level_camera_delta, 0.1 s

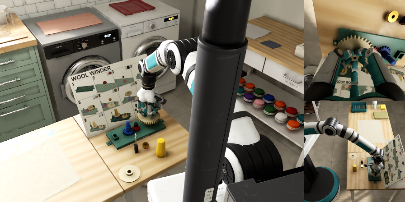R -17 873 1094, 0 100 -1, -98 0 19, 18, tips 0 -16 147, 16 -5 146, 10 14 147, -9 14 147, -14 -5 146. Base. Camera 960, 0 59 81, 100 0 0

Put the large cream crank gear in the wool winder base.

R501505501500500500485t500514492i483506490m490482489r511484489l515507490
